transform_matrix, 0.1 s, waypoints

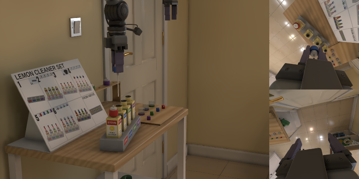R 348 -394 410, 0 0 -100, 0 -100 0, 94. L 221 507 265, 0 0 -100, 71 -70 0, 30. Base. Camera -477 1834 505, 42 -88 -21, -90 -43 -1
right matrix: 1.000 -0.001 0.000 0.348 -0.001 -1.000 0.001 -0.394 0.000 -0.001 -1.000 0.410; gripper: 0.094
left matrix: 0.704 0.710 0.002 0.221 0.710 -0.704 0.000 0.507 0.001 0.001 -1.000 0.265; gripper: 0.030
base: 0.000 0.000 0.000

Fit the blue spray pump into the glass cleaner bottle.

right matrix: 1.000 -0.001 0.000 0.348 -0.001 -1.000 0.000 -0.394 0.000 0.000 -1.000 0.409
left matrix: 0.646 0.763 0.002 0.204 0.763 -0.646 0.000 0.535 0.001 0.001 -1.000 0.260; gripper: 0.013
